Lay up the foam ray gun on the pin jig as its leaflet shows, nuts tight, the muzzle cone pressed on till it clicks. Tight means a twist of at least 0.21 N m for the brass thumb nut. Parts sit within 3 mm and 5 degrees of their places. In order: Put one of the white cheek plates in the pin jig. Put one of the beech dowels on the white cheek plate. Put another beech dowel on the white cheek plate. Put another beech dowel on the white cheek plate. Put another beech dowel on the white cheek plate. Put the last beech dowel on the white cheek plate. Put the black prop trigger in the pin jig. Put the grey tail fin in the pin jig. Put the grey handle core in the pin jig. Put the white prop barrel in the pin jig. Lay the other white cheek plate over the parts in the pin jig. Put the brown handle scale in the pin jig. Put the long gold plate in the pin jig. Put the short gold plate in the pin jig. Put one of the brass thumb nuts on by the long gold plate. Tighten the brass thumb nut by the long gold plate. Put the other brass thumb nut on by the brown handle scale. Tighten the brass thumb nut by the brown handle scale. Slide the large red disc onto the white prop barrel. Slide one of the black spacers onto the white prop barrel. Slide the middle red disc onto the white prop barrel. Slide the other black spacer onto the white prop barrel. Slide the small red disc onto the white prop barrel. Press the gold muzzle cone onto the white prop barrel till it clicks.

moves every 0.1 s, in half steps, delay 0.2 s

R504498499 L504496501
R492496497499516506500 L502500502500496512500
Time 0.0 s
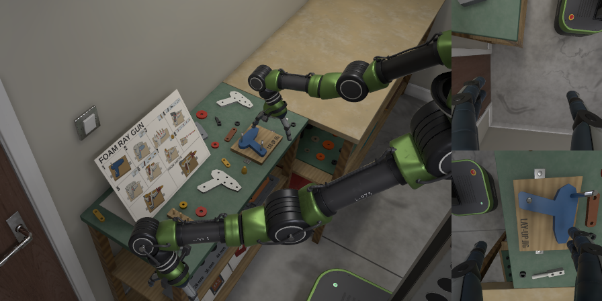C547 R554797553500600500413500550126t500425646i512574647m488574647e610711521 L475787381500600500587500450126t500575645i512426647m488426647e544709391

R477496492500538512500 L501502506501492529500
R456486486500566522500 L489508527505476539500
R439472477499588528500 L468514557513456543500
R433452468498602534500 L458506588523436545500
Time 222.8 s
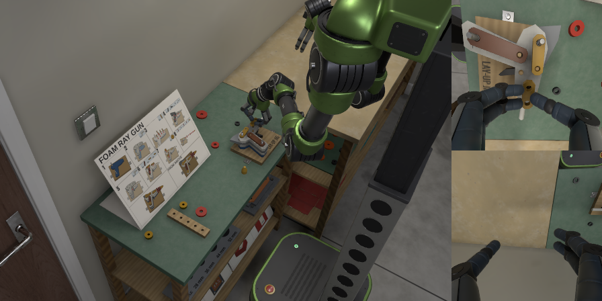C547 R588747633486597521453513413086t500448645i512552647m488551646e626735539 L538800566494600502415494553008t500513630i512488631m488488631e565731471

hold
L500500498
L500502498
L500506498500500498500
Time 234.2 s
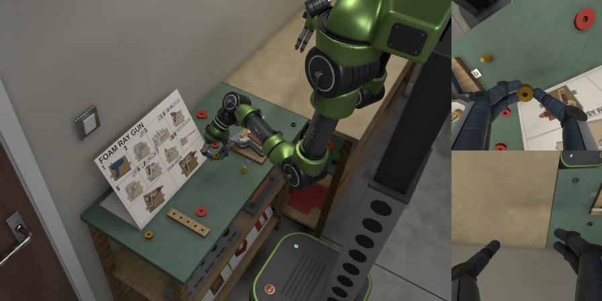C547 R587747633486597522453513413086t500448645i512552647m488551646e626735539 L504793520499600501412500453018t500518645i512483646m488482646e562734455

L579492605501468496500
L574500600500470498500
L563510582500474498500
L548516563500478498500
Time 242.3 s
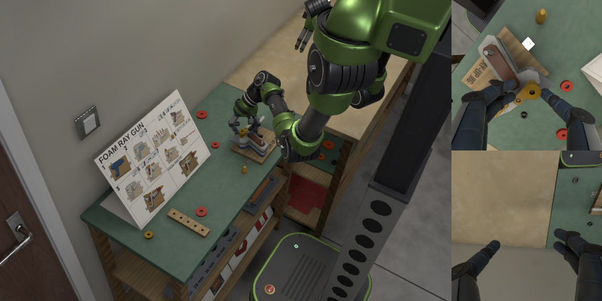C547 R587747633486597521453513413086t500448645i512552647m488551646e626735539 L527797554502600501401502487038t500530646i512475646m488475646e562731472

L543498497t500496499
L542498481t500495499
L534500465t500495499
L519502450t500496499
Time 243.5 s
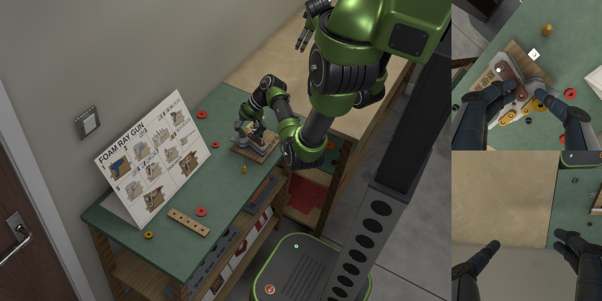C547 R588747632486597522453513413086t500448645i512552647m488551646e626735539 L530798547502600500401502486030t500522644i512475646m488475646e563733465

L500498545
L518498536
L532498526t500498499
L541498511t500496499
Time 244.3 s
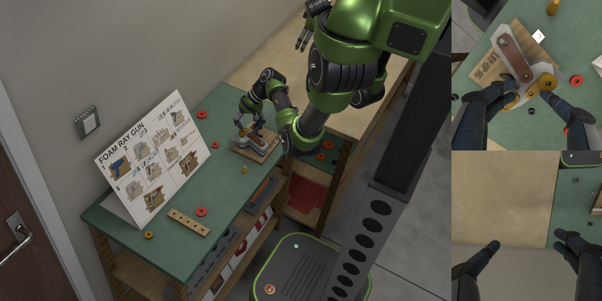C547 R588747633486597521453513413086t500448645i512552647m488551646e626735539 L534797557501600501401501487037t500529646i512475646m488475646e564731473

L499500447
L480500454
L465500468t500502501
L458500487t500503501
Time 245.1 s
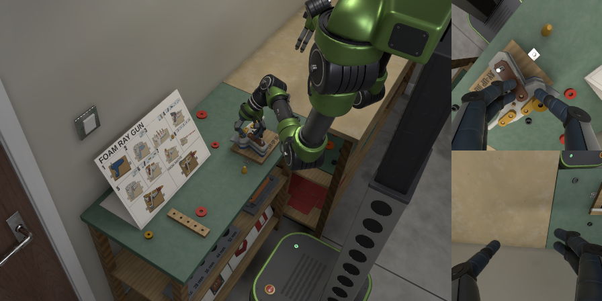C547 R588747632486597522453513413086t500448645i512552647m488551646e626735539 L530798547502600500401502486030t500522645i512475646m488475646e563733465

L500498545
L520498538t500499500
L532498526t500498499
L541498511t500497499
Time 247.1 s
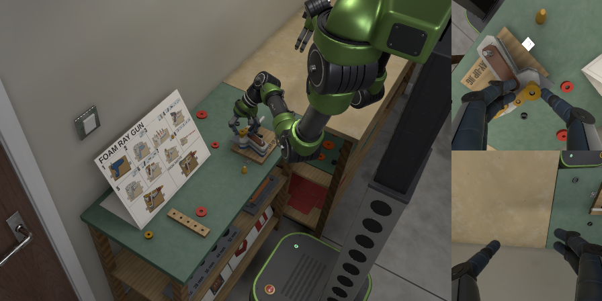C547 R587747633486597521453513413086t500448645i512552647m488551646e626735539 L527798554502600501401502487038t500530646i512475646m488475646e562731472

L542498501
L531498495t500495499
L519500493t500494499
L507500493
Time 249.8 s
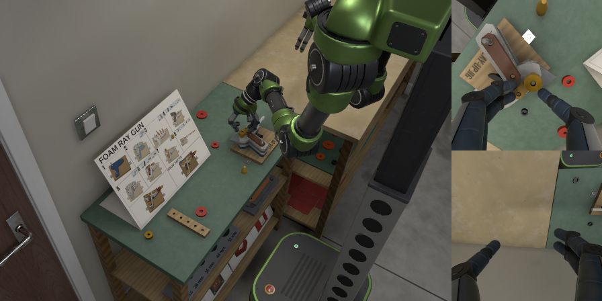C547 R587747633486597521453513413086t500448645i512552647m488551646e626735539 L525798553502600501401502487034t500526645i512475646m488475646e562731470

hold
hold
hold
L508496499
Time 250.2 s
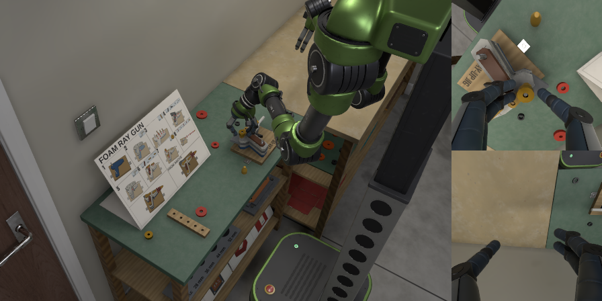C547 R588747633486597521453513413086t500448645i512552647m488551646e626735539 L525798550501600501401502487034t500526646i512475646m488475646e562732468

L515496505
L518496515
L518498527
L523500530
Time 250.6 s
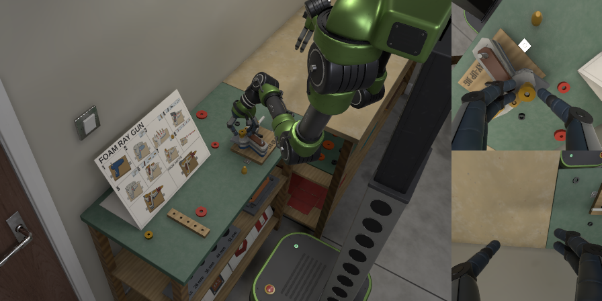C547 R588747633486597521453513413086t500448645i512552647m488551646e626735539 L526798551501600501401501487034t500526646i512475646m488475646e562732469

L532500526
L542500515
L547500500t500495499
L544500479
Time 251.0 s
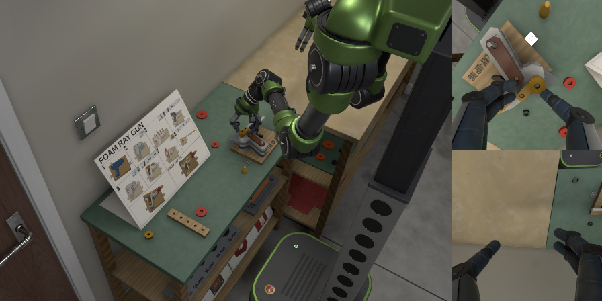C547 R587747633486597521453513413086t500448645i512552647m488551646e626735539 L530798556501600501401501487038t500530646i512475646m488475646e563730474

L537500462t500495498
L519500450t500497499
L499500449
L479500458t500501500
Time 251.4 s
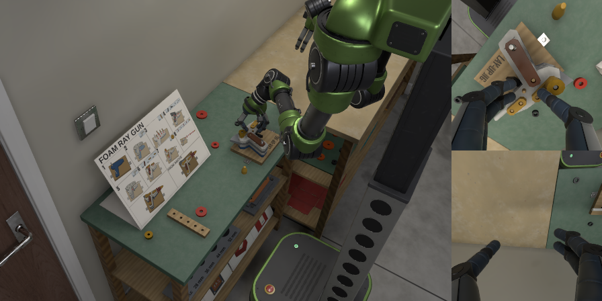C547 R588747633486597521453513413086t500448645i512552647m488551646e626735539 L537798554501600501401501487032t500524645i512475646m488475646e565732469

L465500469t500503501
L460500487
L457500501t500506502
L462500518
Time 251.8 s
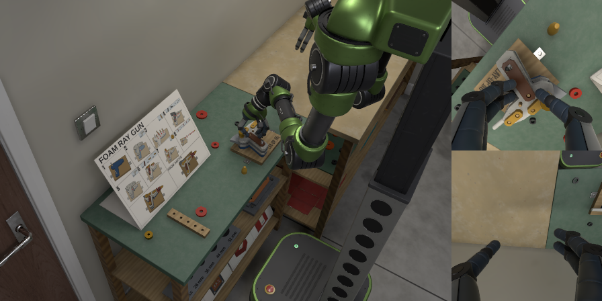C547 R588747633486597521453513413086t500448645i512552647m488551646e626735539 L533798547502600501401502487029t500521644i512475646m488475646e564733464

L470498531t500506501
L485498540t500504501
L501498543
L520498538
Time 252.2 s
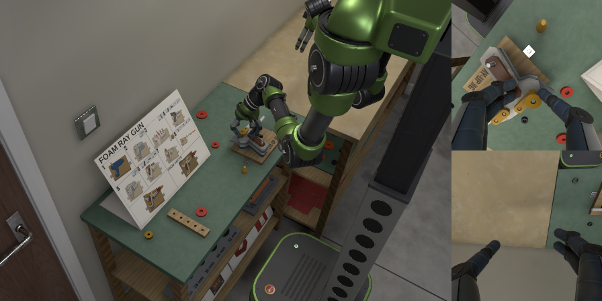C547 R587747633486597522453513413086t500448645i512552647m488551646e626735539 L527798550502600501401502486037t500529646i512475646m488475646e562732469

L532498526t500498499
L540498513t500496499
L545498498t500495499
L542500479t500494499
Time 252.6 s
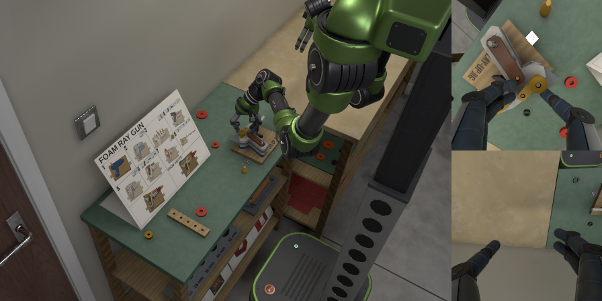C547 R588747633486597521453513413086t500448645i512552647m488551646e626735539 L530798556501600501401501487039t500531646i512475646m488475646e563730474

L535500463t500494498
L517502450t500496499
L499500447
L479500456
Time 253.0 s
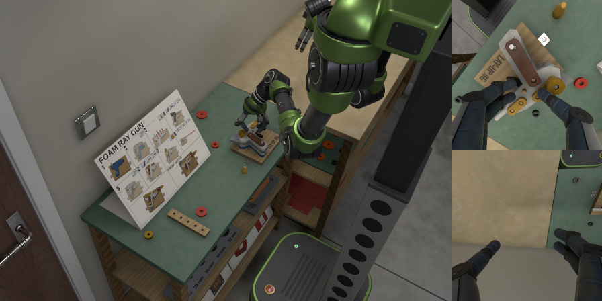C547 R588747633486597521453513413086t500448645i512552647m488551646e626735539 L537798554501600501401501487032t500524645i512475646m488475646e565732469

L467500470t500502501
L460500487t500503501
L457500501t500505501
L462500518t500506501
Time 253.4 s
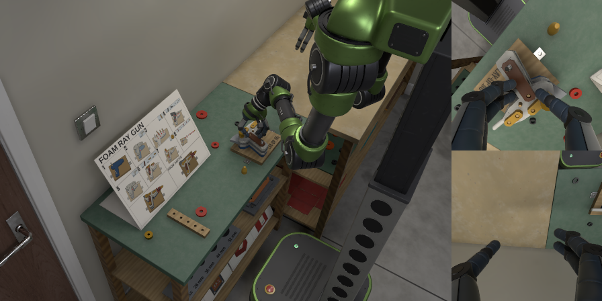C547 R588747632486597522453513413086t500448645i512552647m488551646e626735539 L533798547502600501401502487029t500521644i512475646m488475646e564733464

L469498529t500507501
L473496526t500505501
L478496512
L486498500t500499500
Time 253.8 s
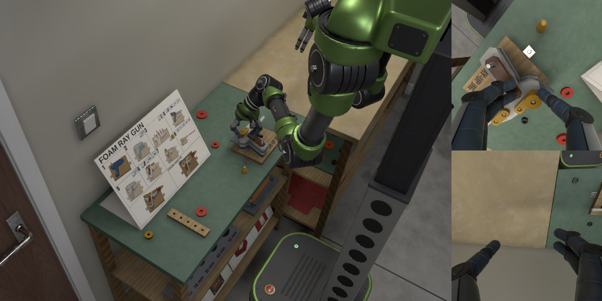C547 R587747632486597522453513413086t500448645i512552647m488551646e626735539 L527798549502600501401502486036t500528646i512475646m488475646e562732468

Lt500498500
hold
Lt500498500
hold
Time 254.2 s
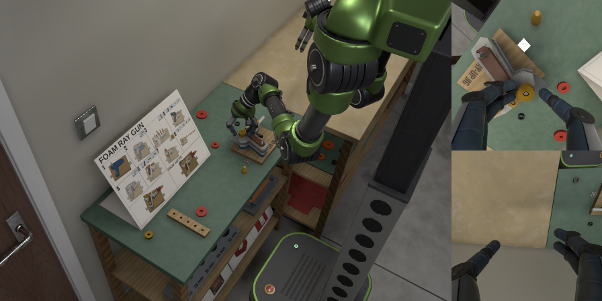C547 R588747633486597521453513413086t500448645i512552647m488551646e626735539 L525798550501600501401502487036t500527646i512475646m488475646e562732469

L500498498
L504498499
L512498502
L518500511
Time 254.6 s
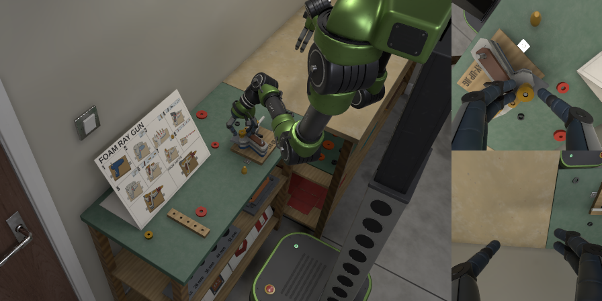C547 R588747633486597521453513413086t500448645i512552647m488551646e626735539 L525798550501600501401502487034t500526646i512475646m488475646e562732469

L518500523
L519500530
L527500529
L537498521t500497499
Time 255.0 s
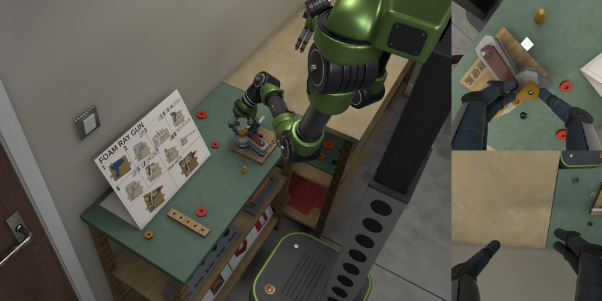C547 R588747633486597522453513413086t500448645i512552647m488551646e626735539 L527798553501600501401501487036t500528646i512475646m488475646e562731471

L545498508t500496499
L546500490t500495498
L542500471t500494499
L528500456t500495499
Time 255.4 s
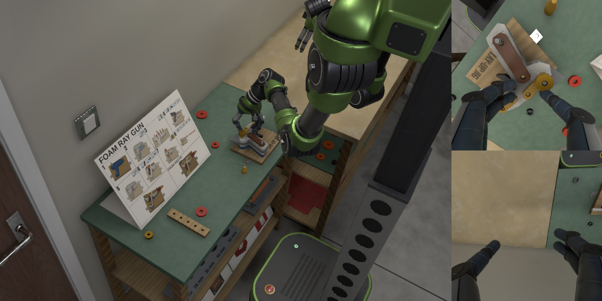C547 R587747633486597521453513413086t500448645i512552647m488551646e626735539 L533798557501600501401501487037t500529646i512475646m488475646e563730473

L509502447
L500500453t500501500
L502500464t500503501
L499500473
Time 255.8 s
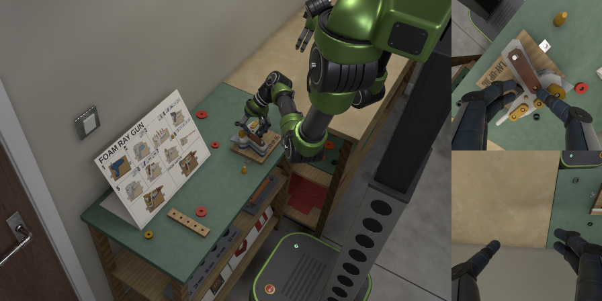C547 R588747633486597521453513413086t500448645i512552647m488551646e626735539 L537798550501600501401501487031t500523645i512475646m488475646e565733466

L480500474
L459498481t500501500
L444498492
L443498510
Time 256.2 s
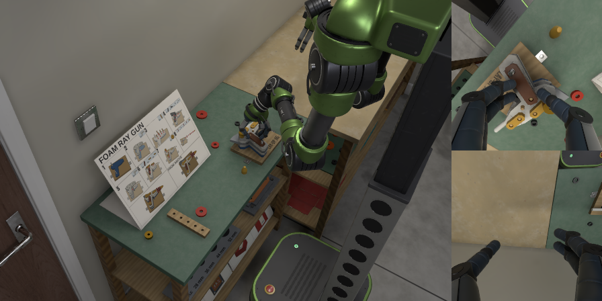C547 R588747633486597521453513413086t500448645i512552647m488551646e626735539 L535798546501600501401502487033t500525645i512475646m488475646e565733462

L452498528
L468496531
L484498522
hold
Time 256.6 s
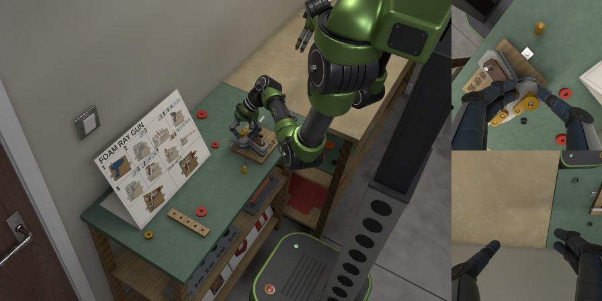C547 R588747633486597522453513413086t500448645i512552647m488551646e626735539 L526798548502600501401502487034t500526645i512475646m488475646e562732467

hold
hold
hold
hold
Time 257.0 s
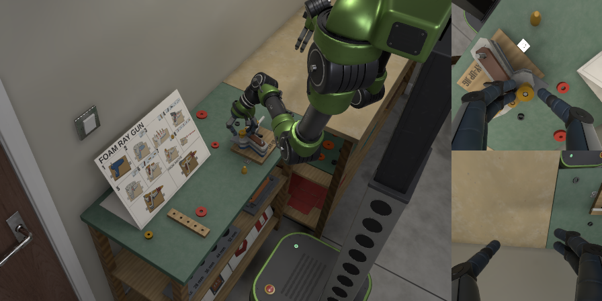C547 R588747633486597521453513413086t500448645i512552647m488551646e626735539 L525798550501600501401502487034t500526645i512475646m488475646e562732468

Lt500496499i500503499m500503499
L502498498500494500500t500499500i500502500m500501500
L503498496500460500500t500496499i500503499m500503499
L503500496500424500500t500501501i500499501m500499501
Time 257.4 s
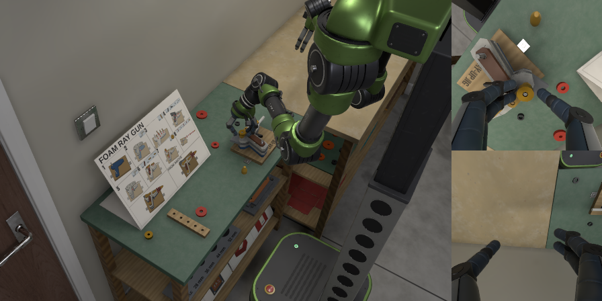C547 R588747633486597521453513413086t500448645i512552647m488551646e626735539 L525798550501600501401502486030t500524645i512476646m488477646e562732469

L503500496500398500500i500500501m500500501
L503498496500394500500
L503498496500422500500
L501498496498458500500
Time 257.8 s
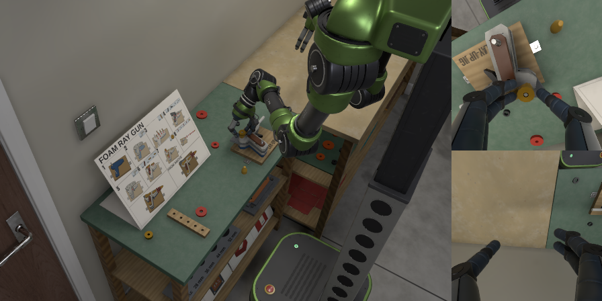C547 R588747633486597521453513413086t500448645i512552647m488551646e626735539 L525798550501600502420502440031t500525646i512476647m488476647e560729477

hold
hold
L501498496500500500500
hold
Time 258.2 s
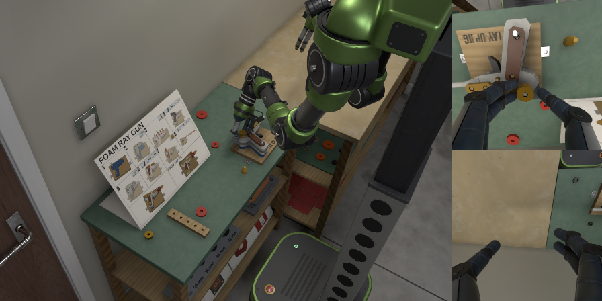C547 R588747633486597521453513413086t500448645i512552647m488551646e626735539 L525798550501600502433502426031t500525646i512477647m488477647e558728479

Lt500494500i500506500m500506500
hold
Lt500494500i500506500m500506500
Lt500494500i500506500m500501500
Lt500497500i500506500m500500499
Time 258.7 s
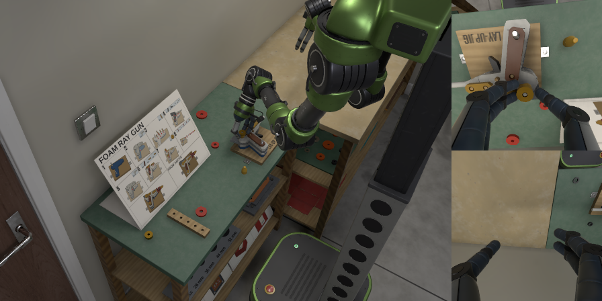C547 R588747633486597521453513413086t500448645i512552647m488551646e626735539 L525798550501600502433502426022t500520646i512481647m488480647e558728479

Lt500497499i500503499m500505499
Lt500492496i500506497m500510497
Lt500488495i500509496m500512496
L500498498500516500500
L500498498500544500500t500490496
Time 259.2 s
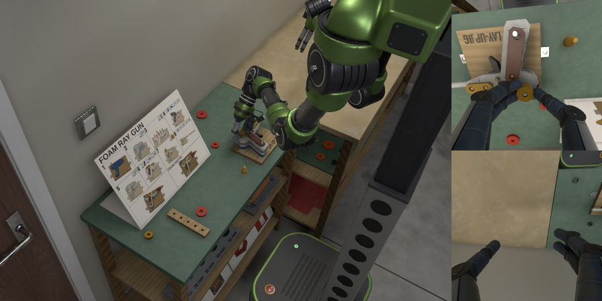C547 R588747633486597521453513413086t500448645i512552647m488551646e626735539 L525798550501600502433502426018t500517645i512484647m488481647e558728479

L498498498500552500500
L498498498502538502500m500510497
Lt500489496m500511497
Lt500487495i500509496m500512496
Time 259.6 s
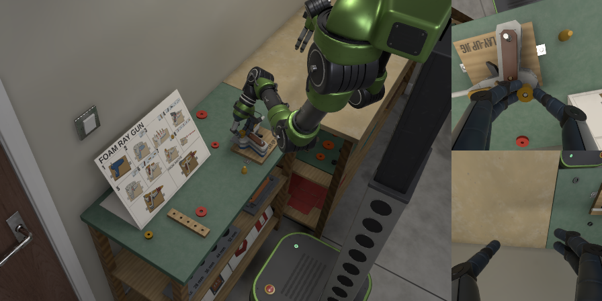C547 R588747633486597521453513413086t500448645i512552647m488551646e626735539 L525798550501600501419502442017t500517645i512484647m488481647e560729476

L500498498500502500500t500486495i500511496m500513496
Lt500485494m500514495
hold
L500498498500508500500
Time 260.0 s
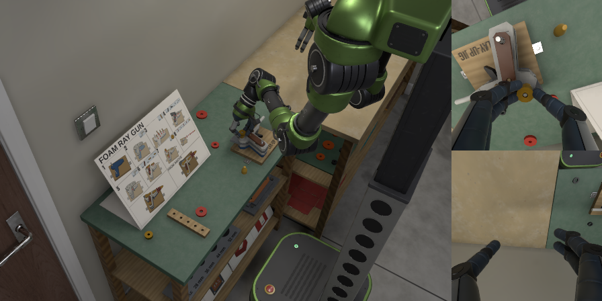C547 R588747633486597521453513413086t500448645i512552647m488551646e626735539 L525798550501600501416501446017t500517645i512485646m488481647e560729475

L500498500500544500500
L498498500500586500500
L498498500502616500500
L498498502502628500500
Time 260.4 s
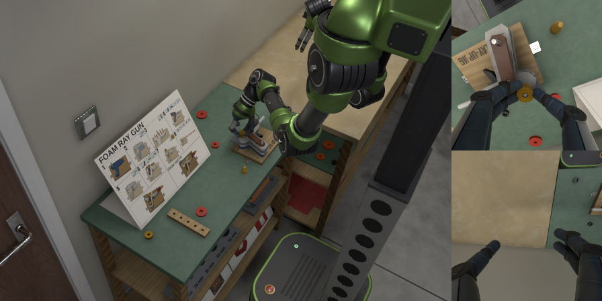C547 R588747633486597521453513413086t500448645i512552647m488551646e626735539 L525798550502600501406502465017t500517645i512485646m488482647e561731472

L500498502502632502500
L502498502502634502500
L502498502502632502500
L503498505504626501500i500507497
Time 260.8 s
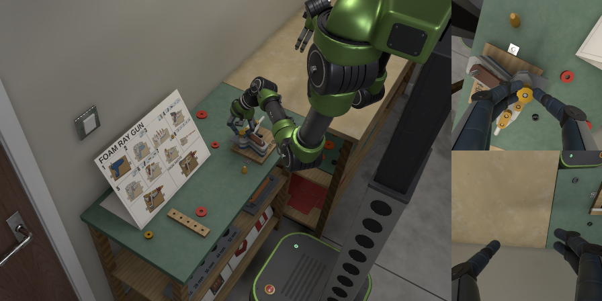C547 R587747633486597521453513413086t500448645i512552647m488551646e626735539 L524798550502600499408502539016t500517645i512487646m488482647e563734461

L503498505504592501500
hold
Li500511496m500511496
L498498498502508500500
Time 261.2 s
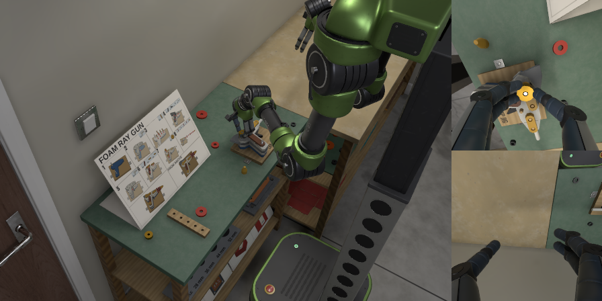C547 R588747633486597521453513413086t500448645i512552647m488551646e626735539 L525798551501600499443502582017t500517645i512484646m488483646e563734456

hold
hold
hold
Lt500492497i500507498m500506498
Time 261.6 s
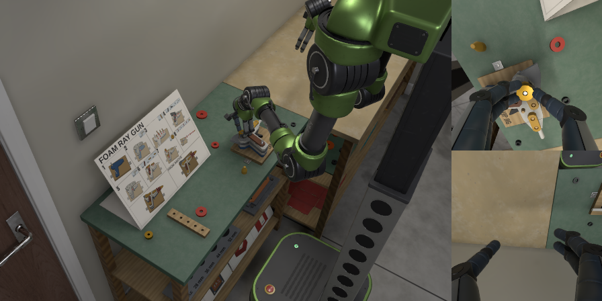C547 R588747633486597521453513413086t500448645i512552647m488551646e626735539 L525798551501600500445501584017t500517645i512483646m488483647e563734456

L499498496t500499500i500501500m500501500
Lt500501500i500499500m500499500
Lt500503500i500498500m500498500
Lt500504500i500497500m500497500
Lt500505500i500495500m500496499
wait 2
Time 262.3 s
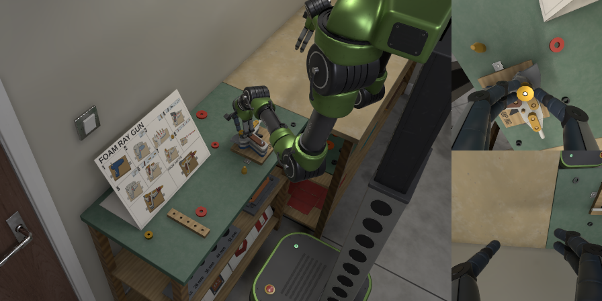C547 R587747633486597521453513413086t500448645i512552647m488551646e626735539 L524798551501600500446501584025t500521645i512480647m488479647e563734456

hold
hold
L503500496500482500500
L503500496500448500500
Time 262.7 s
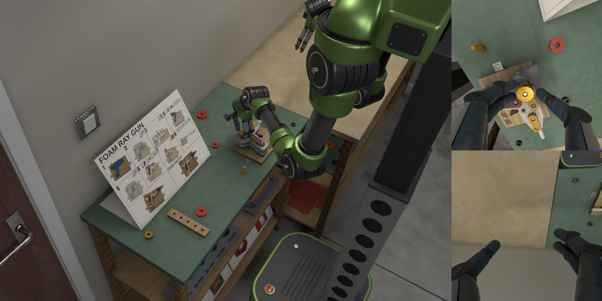C547 R588747633486597521453513413086t500448645i512552647m488551646e626735539 L524798551501600500446501584031t500524645i512477647m488476646e563734456

L501500494500416500500
L501498496500398500500
L501496496500390500500
L500496498500388502500
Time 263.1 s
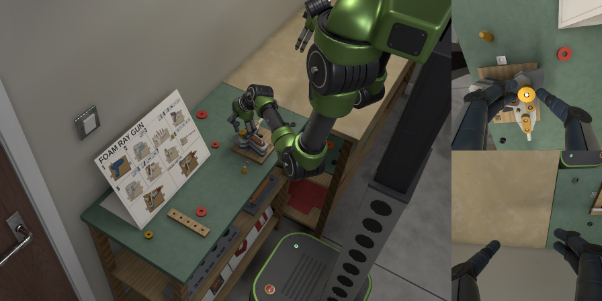C547 R588747633486597521453513413086t500448645i512552647m488551646e626735539 L525798550502600500418502557031t500524645i512477647m488476646e563734458

L500498498500388502500
L501498496500388502500
L503498496500388500500
L503498496500388500500
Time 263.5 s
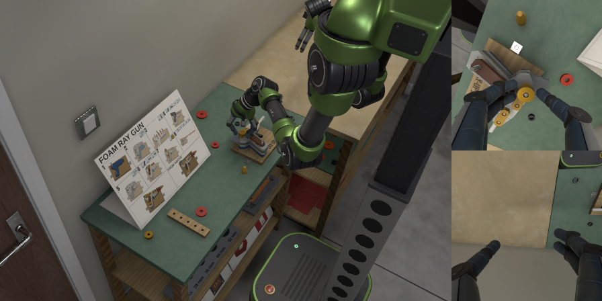C547 R588747633486597521453513413086t500448645i512552647m488551646e626735539 L525798550502600501400502494031t500524645i512477647m488476646e562732467

L503498496500404500500
L501496496498440500500
hold
L500498498498492500500
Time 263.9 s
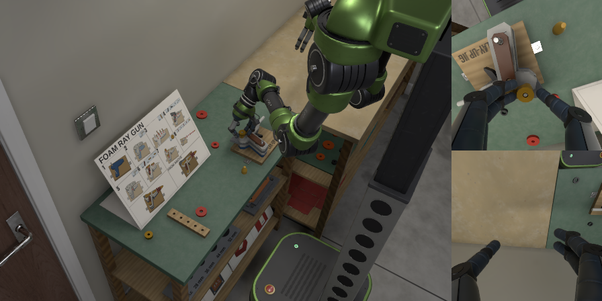C547 R588747633486597521453513413086t500448645i512552647m488551646e626735539 L525798550501600502419502442031t500524645i512477647m488476646e560729476

hold
hold
Lt500497500i500503500m500503500
Lt500495500i500505500m500504500
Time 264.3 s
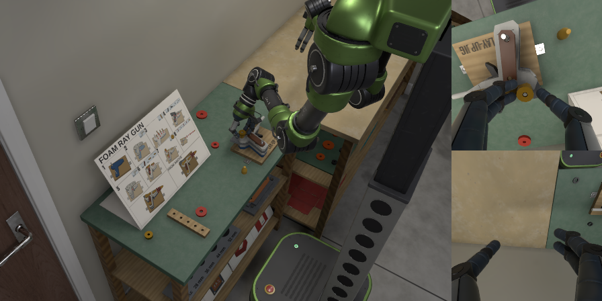C547 R588747633486597521453513413086t500448645i512552647m488551646e626735539 L525798550501600501421501439031t500524645i512477647m488476646e560729477

Lt500495500i500505500m500504500
Lt500495500i500505500m500504500
Lt500495500i500505500m500501500
Lt500501500i500505500m500499500
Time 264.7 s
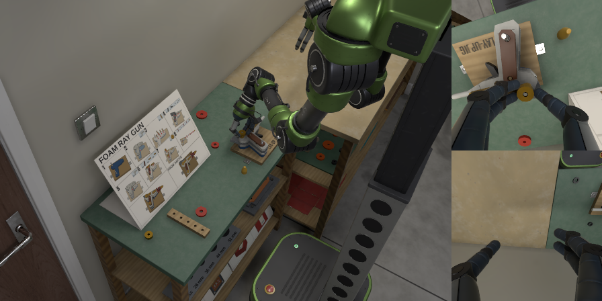C547 R588747633486597521453513413086t500448645i512552647m488551646e626735539 L525798550501600501421501439022t500519646i512482647m488479647e559729477

Lt500501500i500502500
Lt500494498i500504499m500505499
L501500496t500488496i500507497m500509498
Lt500492497i500505497m500506498
L501498496500504500500t500491497i500506497m500506498
L500498498500526500500t500490497i500507498m500508498
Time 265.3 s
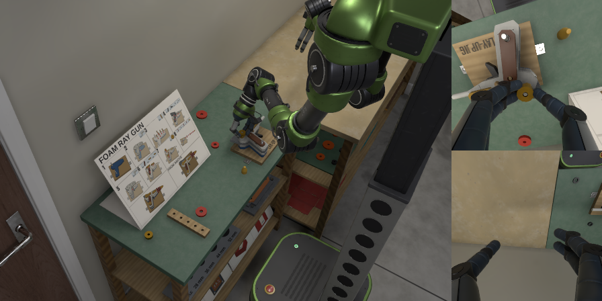C547 R588747633486597521453513413086t500448645i512552647m488551646e626735539 L525798550501600501421501439018t500517645i512485646m488480646e560729477

L500498498500552500500t500490496i500508497
L500498498502550500500m500509497
Lt500488495i500510496m500509497
Lt500487495i500510497m500510497
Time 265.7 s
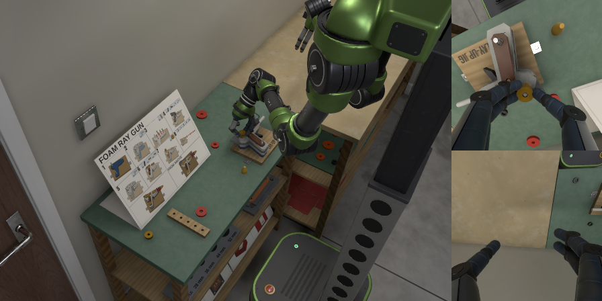C547 R588747633486597521453513413086t500448645i512552647m488551646e626735539 L525798550501600501410502457017t500517645i512485646m488481646e561730473

Lt500486494m500512496
hold
hold
L500498502500540500500i500507497
